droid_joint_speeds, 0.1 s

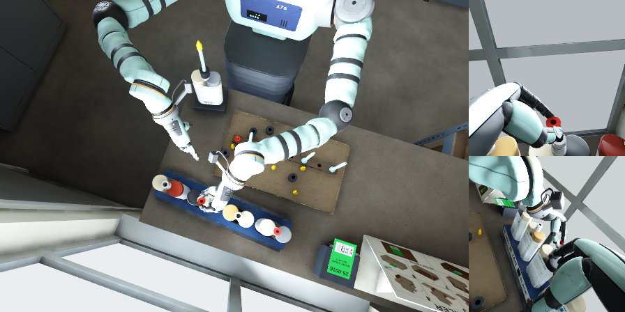R joints 89 56 -55 92 112 -78 52, 567 -86 311, -13 22 -97, 86 52 0, 61, tips 13 -11 103, 13 89 104, 5 37 63. L joints 82 28 -49 66 59 -61 102, 718 -11 264, 25 -63 -74, -95 -29 -8, 8, tips 13 -24 104, 13 -51 106, 6 -38 53. Torso joints 229. Base. Camera 721 90 1061, -20 -7 -98, -31 95 0

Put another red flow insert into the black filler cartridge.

[0.00, 0.00, 0.00, 0.00, 0.00, 0.00, 0.00, 0.25, 0.000, 0.000, 0.000, 0.000, 0.000, 0.000, 0.000, 0.000, 0.000, -0.08, -0.01, -0.03, 0.13, -0.32, 0.07, 0.14, 1.00, 0.000, 0.000, 0.000, 0.000, 0.000, 0.000, 0.000, 0.000, 0.000, 0.000, 0.000, 0.000, 0.00]
